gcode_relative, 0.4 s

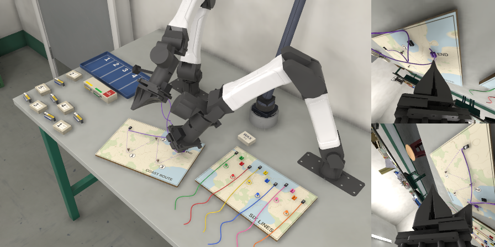R 369 -252 133, 76 8 -64, -65 7 -76, 0. L 329 -81 26, 36 -44 -82, 27 90 -35, 0. Camera 958 584 951, -52 -53 -66, -71 71 -1

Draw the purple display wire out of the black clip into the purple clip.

T2 G91 G1 X-0.6 Y1.1 Z-3.4 A-0.6 B9.2 C7.9 S0.0
